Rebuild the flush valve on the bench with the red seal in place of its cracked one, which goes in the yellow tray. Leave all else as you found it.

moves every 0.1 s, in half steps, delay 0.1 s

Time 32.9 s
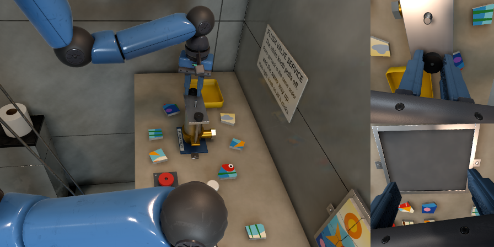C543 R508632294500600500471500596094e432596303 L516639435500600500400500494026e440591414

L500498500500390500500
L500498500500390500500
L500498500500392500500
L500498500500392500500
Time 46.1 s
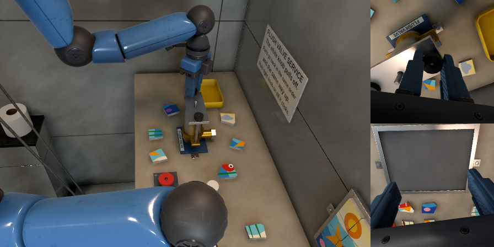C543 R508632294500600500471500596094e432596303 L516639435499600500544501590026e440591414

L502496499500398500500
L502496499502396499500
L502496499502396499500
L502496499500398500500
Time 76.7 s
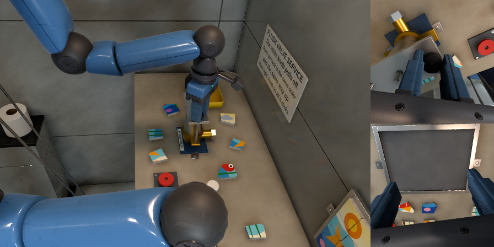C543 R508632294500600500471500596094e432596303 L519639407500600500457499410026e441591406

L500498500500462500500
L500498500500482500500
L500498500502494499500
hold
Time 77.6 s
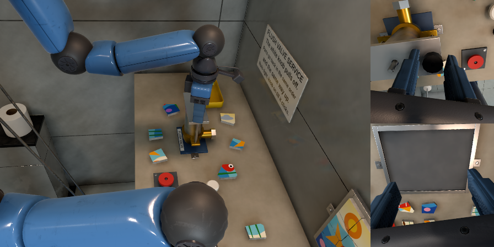C543 R508632294500600500471500596094e432596303 L519638408500600500481500402036e440591406

L500500500500550500500
L500500500500576500500
L500500500500596500500
L500500500500606500500
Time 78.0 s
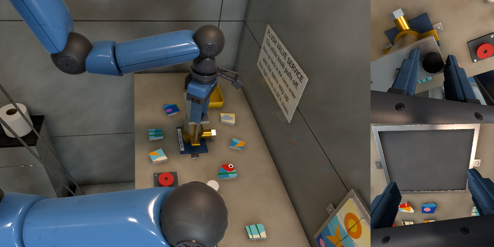C543 R508632294500600500471500596094e432596303 L519639408500600500440500420036e440591406

L500500500500608500500
L500498500500608500500
L499498498500610500500
L499500498500608500500
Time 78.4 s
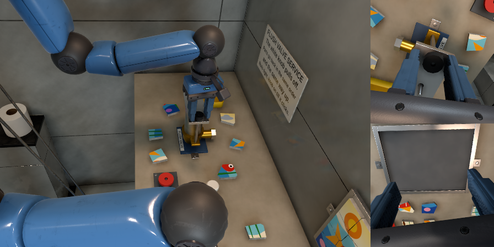C543 R508632294500600500471500596094e432596303 L520638408500600500401500490036e440591406

L498500501500608500500
L498500501500608500500
L500500500500608500500
L500500500500608500500
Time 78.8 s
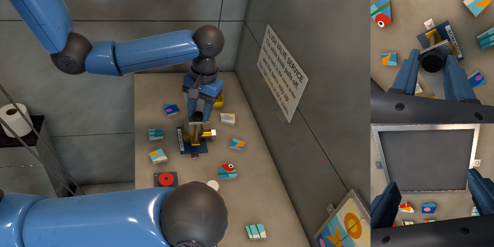C543 R508632294500600500471500596094e432596303 L519639408500600500419500558036e440591406

L500500500500608500500
L500500500500608500500
L500500500500608500500
L500498500500610500500
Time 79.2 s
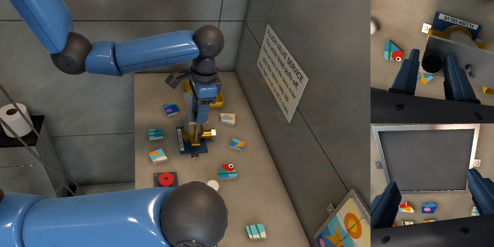C543 R508632294500600500471500596094e432596303 L519639408500600500488500599036e440591406

L500498500500608500500
L500500500500608500500
L500500500500608500500
L500500500500608500500
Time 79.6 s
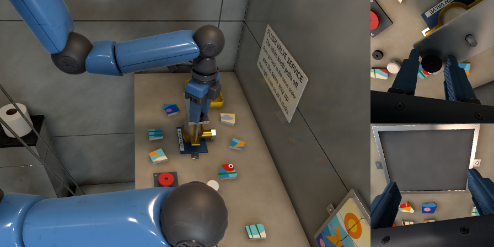C543 R508632294500600500471500596094e432596303 L519639408500600500566500576036e440591406

L500500500500608500500
L498500501500608500500
L498500501500610500500
L500500500500608500500
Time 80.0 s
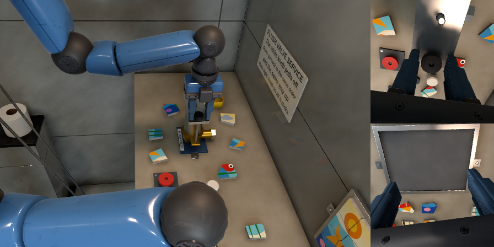C543 R508632294500600500471500596094e432596303 L519639408500600500600501503036e441591406

L500500500500608500500
L500498500499608498500
L500498500499604498500
L500500500500586500500
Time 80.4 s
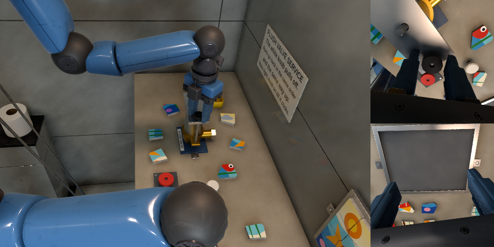C543 R508632294500600500471500596094e432596303 L519639408500600500562500421036e440591406

L500500500500562500480
L500500500500538500500
hold
L500500500500484500500
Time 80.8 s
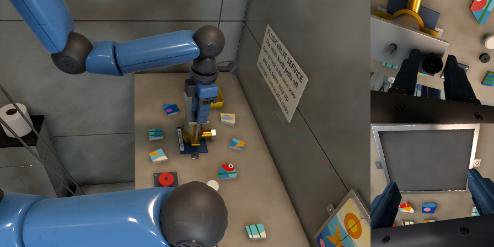C543 R508632294500600500471500596094e432596303 L519639408500600500525500403031e441591406

L498498501500454500500
L500498500500424500500
L500498500500402500500
L500498500500392500500
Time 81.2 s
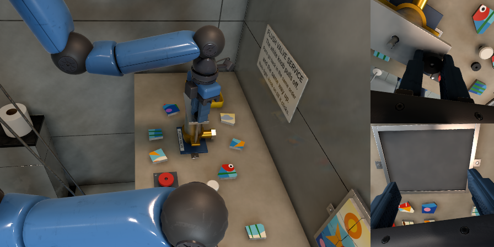C543 R508632294500600500471500596094e432596303 L519639408500600500555500417026e441591406

L500498500500390500500
L500498500500390500500
L500498500500390500500
L500496500500392500500
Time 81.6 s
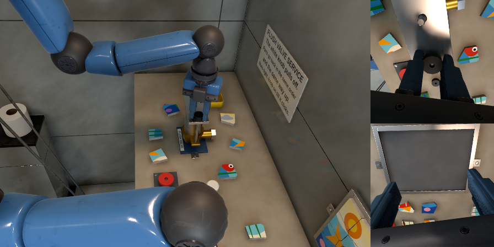C543 R508632294500600500471500596094e432596303 L519639408500600500599500485026e440591406

L500496500500392500500
L502496499500390500500
L502496499501390502500
L502496499500392500500
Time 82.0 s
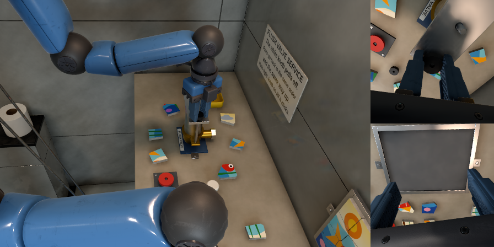C543 R508632294500600500471500596094e432596303 L519639408500600500578500563026e440592406

L502496499500392500500
L502496499500390500500
L503496501500390500500
L503496501500392500500
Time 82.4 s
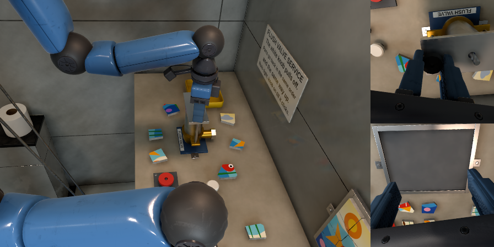C543 R508632294500600500471500596094e432596303 L519639408500600500495500600026e440591406

L503494501500390500500
L503494501500390500500
L503494501502392499500
L501494502502390499500
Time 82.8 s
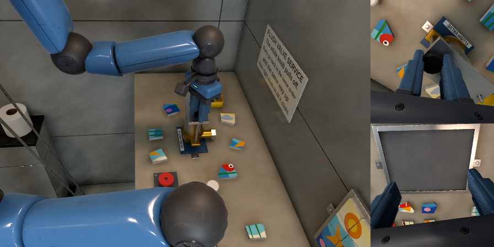C543 R508632294500600500471500596094e432596303 L519639407500600500423500563026e440592406

L501494502500390500500
L501498502500392500500
L501500502500396500500
L501500502500414500500
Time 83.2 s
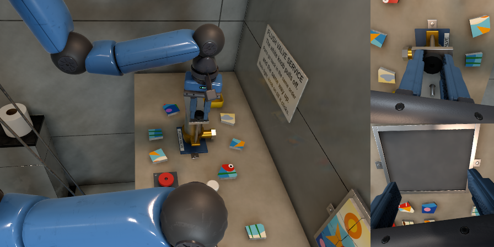C543 R508632294500600500471500596094e432596303 L519638407500600500400500495026e441591406

L501500502500438500500
L500500500500466500500
hold
hold
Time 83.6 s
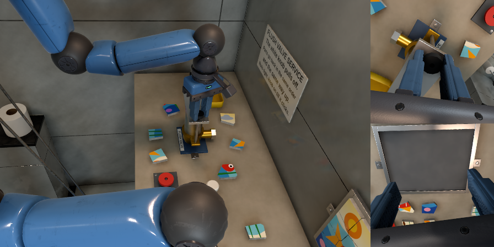C543 R508632294500600500471500596094e432596303 L519638408500600499414500449026e441591406

L498486501
L494476502500502500500
L473476507500508500500
L444484511501516502500
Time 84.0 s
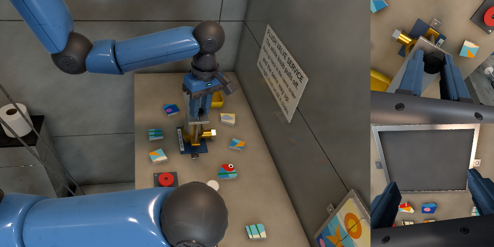C543 R508632294500600500471500596094e432596303 L518635408500600500413500450026e439592406

L421506514500522500500
L412530518500526500500
L420554516500526500500
L436572512500522500500
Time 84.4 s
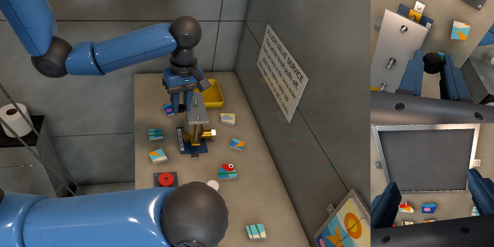C543 R508632294500600500471500596094e432596303 L504636411500600500407500463026e426595406

L454588509501516502500
L472596505501512502500
L486600502
L490598502501504497500
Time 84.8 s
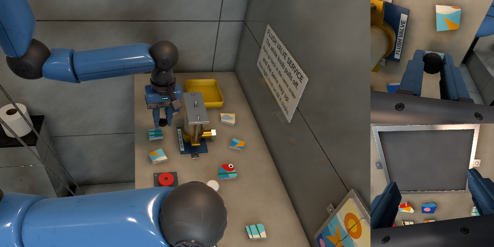C543 R508632294500600500471500596094e432596303 L493655413499600500403499476026e414596406

L494582502501502497500
L496562502
L500540500
L499522498500500500514
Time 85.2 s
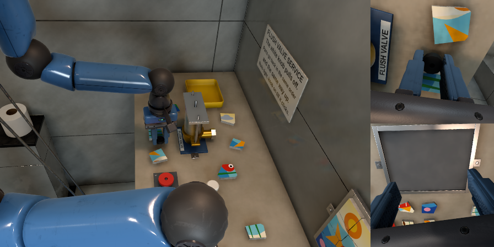C543 R508632294500600500471500596094e432596303 L491674413500600500402500478026e414596406

L500510500
hold
L500500500
hold
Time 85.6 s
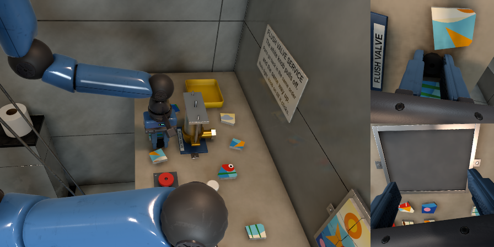C543 R508632294500600500471500596094e432596303 L491677413500600500402500478028e415596406

hold
hold
hold
L500482500
L500462500
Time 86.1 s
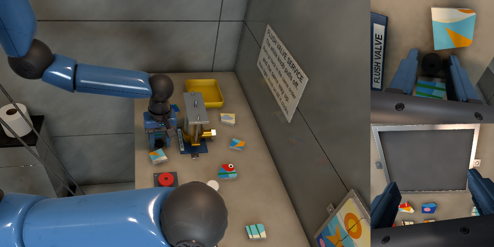C543 R508632294500600500471500596094e432596303 L491677413500600500402500478040e415596406

L500436500
L500414500
L503402501
L504396500500500500535
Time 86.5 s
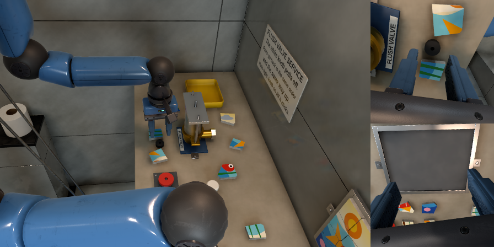C543 R508632294500600500471500596094e432596303 L491661413500600500402500478040e412597406

L508396503500502500500
L515398505
L535410511499504503500
L555426518499506503500
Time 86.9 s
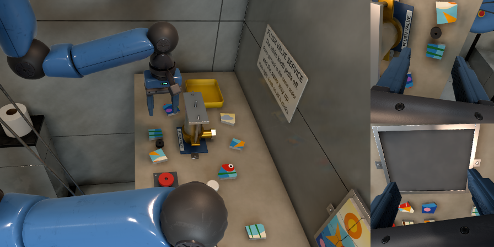C543 R508632294500600500471500596094e432596303 L494638414501600500402501479065e415596406

L576446524500508500500
L587468526500508500500
L578502526501506502500
L561534520500506500500
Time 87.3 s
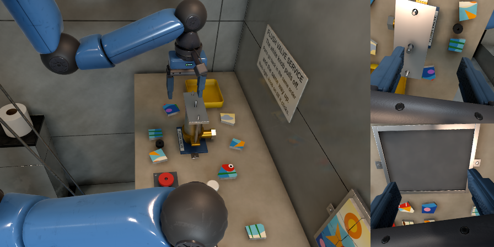C543 R508632294500600500471500596094e432596303 L511629419500600500401500485075e433594408

L535554511
L512558503
L502544499
L500526500502500499473
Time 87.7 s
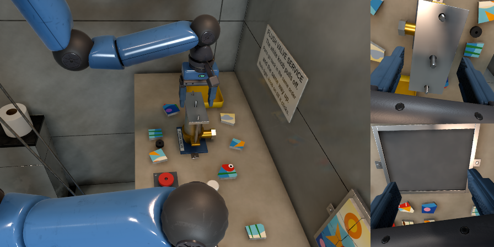C543 R508632294500600500471500596094e432596303 L518641422499600500401499487075e440592410

L500512500
hold
L500502500
hold
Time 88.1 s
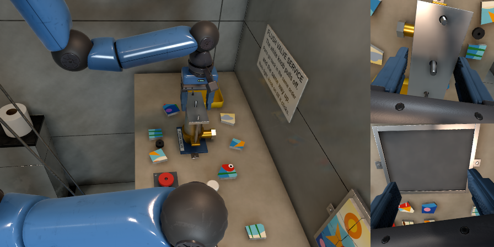C543 R508632294500600500471500596094e432596303 L518642421500600500401500487059e439592410

hold
hold
hold
L500494500
L500484500
